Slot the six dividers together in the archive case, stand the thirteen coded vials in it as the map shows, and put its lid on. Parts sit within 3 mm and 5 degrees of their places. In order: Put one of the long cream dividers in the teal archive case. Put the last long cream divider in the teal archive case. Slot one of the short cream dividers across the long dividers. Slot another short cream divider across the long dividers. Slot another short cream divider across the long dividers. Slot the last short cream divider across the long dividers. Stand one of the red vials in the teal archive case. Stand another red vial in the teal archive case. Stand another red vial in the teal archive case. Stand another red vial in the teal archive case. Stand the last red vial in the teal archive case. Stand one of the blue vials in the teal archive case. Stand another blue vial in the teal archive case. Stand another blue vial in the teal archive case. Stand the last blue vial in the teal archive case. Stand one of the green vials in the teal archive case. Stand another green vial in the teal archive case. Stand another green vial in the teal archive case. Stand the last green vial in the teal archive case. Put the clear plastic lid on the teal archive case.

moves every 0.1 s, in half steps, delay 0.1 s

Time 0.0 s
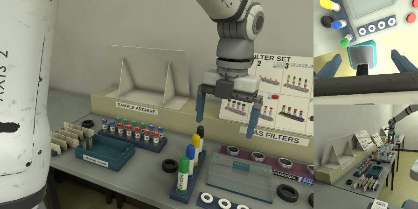C522 R541559358500600500580500440110e475464303

hold
R499488502502496501500
R499468502504488501500
R497438510506476500500
R493412519511464499500
R486396536515454498500
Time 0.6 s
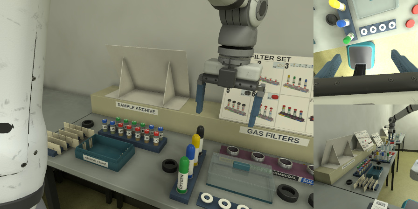C522 R541551359500600503586502450110e474464301

R482396549518446497500
R477404566518440495500
R474414580519436493500
R471424590521434491500
R469434595522432487500
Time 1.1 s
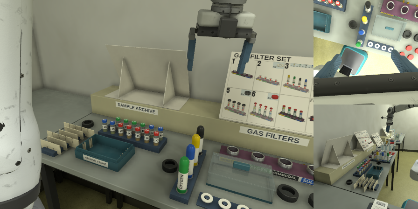C522 R535526375499598518600502499110e469463299

R468444599523432486500
R466452601524434482500
R466460601524434480500
R466464599525436478500
R468468601523436475500
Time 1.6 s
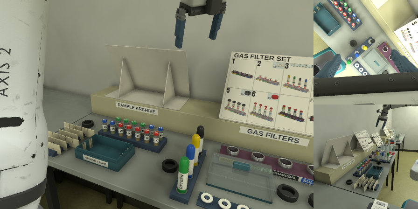C522 R527513401497593536582482554110e471464305

R468474601524438473500
R465478602525438470500
R465480602526440468500
R465480604526440466500
R467484605525442463500
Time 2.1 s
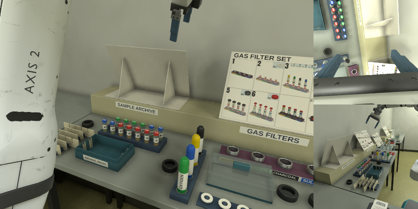C522 R518507427496585552535452581110e474467315

R466486609525444461500
R463488610526446459500
R462490614526448457500
R462492614526450457500
R462492616524454457500
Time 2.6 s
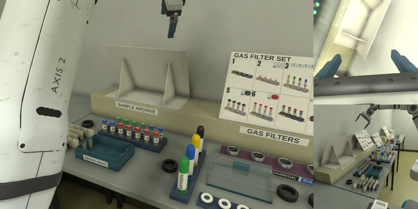C522 R509504455494574567475434571110e476472329

R462494616524458459500
R463496612521464462500
R466498607520470466500
R472498586516478473500
R482498557509486482500
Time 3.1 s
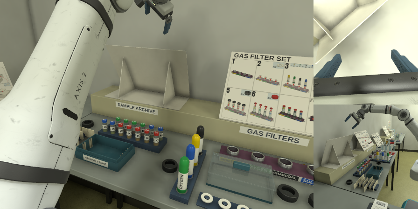C522 R500503484493563577433439544110e477485349

R490496528505492491500
R497498512503496497500
R499500504
hold
hold
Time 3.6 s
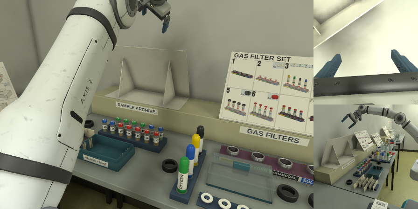C522 R497503489493561579427443538110e477492357

hold
R484500489499502502460
R463500477496504505460
R432498460492508508460
R411502448487510511460
R398508443484514514460
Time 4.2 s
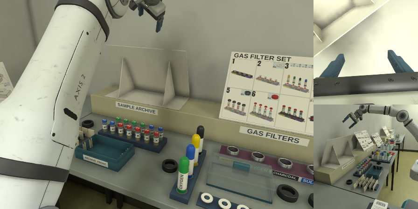C522 R491503485493563577431441541091e473486352

R395512438481516516460
R397516438479516515460
R399522439479518517460
R398530441477520516465
R398536441477522516500
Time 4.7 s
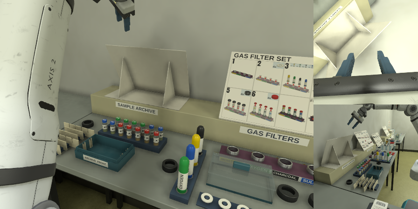C522 R464506470494573568446441559046e461475338

R401544444477522516500
R406552443477524516500
R409562446475524516500
R413568447475526514500
R420576451475528514500
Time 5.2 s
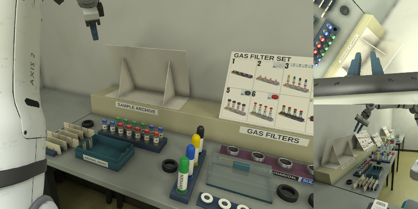C522 R439518456496585553468449580020e452472332

R426582452475528514500
R431592458476528512500
R436598461476528510500
R446604464475528508500
R453606468475528508500
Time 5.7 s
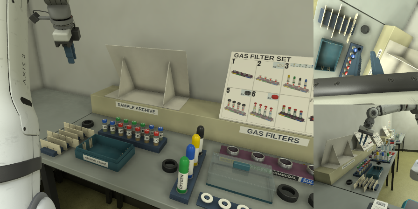C522 R420540444497594535495465593020e445473334

R460610472478528506500
R465614476479528507500
R472614480480526505500
R478616483481526503500
R483618487481524501500
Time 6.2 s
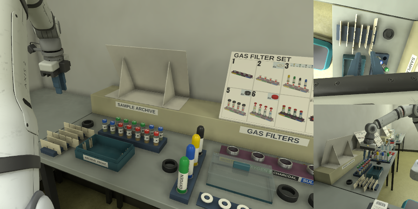C522 R411566437498598518518482597020e439480343

R487618488483522502500
R490612491485520500500
R493602494487518501500
R497576497492512500500
R501548498496508501500
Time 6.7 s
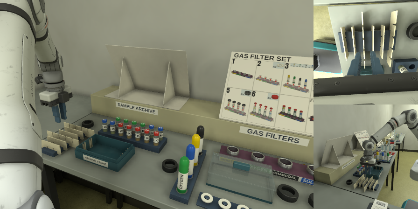C522 R407598434500600502538498592020e433493356

R501522498
hold
R500502500
R500500500
hold
hold
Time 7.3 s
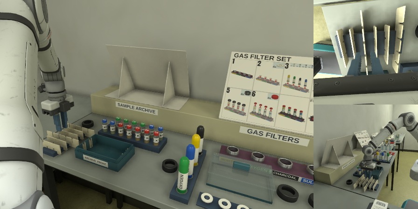C522 R407605434500600500542500591020e433496359

R494522498
R490544499501502498500
R492548500
R498532501
R502530499
R500534500499500502480
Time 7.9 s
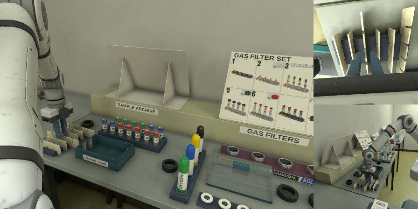C522 R406613434501600500542499591020e431500362

R500528500
R500514500500500500500
hold
hold
hold
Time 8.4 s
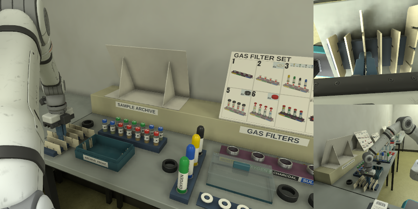C522 R406618434500600500542500591003e430502364

hold
hold
R500484500
R500462500
R500430500
R502406499
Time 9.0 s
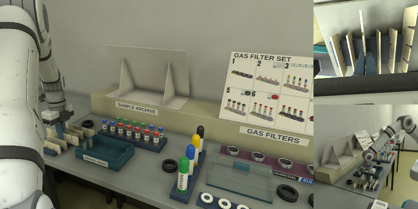C522 R406613434500600500542500591003e431501363

R505390497
R512388493
R529400485
R551422475498498499500
R577458463
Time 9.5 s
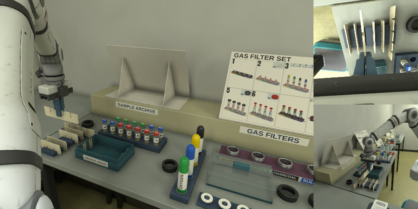C522 R410587432500600500542500591003e435489353

R597488456
R605508452500500500500
R605514450
R603522450
R598532453
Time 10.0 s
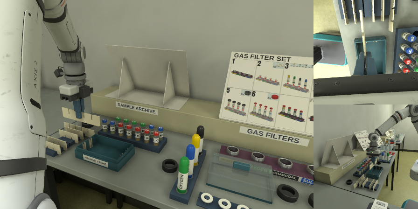C522 R435586420500600500542500591003e447479343

R585548461
R567558469
R540554482501498498500
R517538492
R502520499
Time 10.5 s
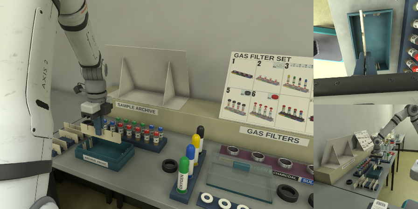C522 R452598412500600500541500591003e455477342

R500508500
R500502500
hold
hold
R502516499496500493500
R504532499493500488500
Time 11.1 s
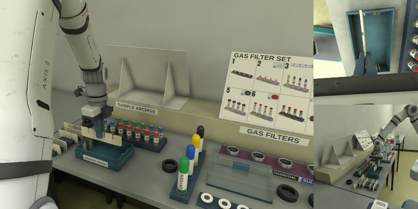C522 R452600412500600500541500591003e455478343

R504538501494500490500
R502532501
R498522499
R493516502
R495514503503500503500
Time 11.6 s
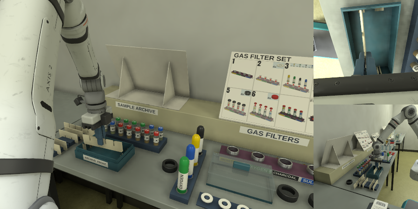C522 R452607412506600497541500591003e453482349

R500518500504500507500
R502528499504500509500
R502536499504500507500
R502536499503500505500
R500528500
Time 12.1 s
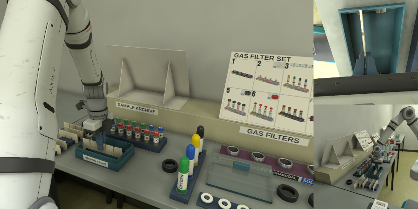C522 R452614412501600500541500591003e454484351

R500518500
R500510500500500500518
R500504500
hold
hold
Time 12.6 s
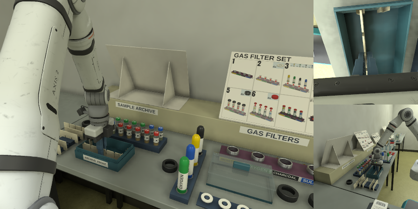C522 R452618412500600500541500591006e454486354

hold
hold
hold
hold
R500482500
R500462500
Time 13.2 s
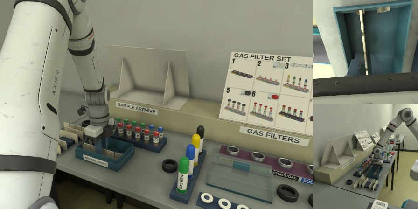C522 R452618412500600500541500591021e454486354

R497434503
R489420509
R470428533
R449452556
R434478575498502499500
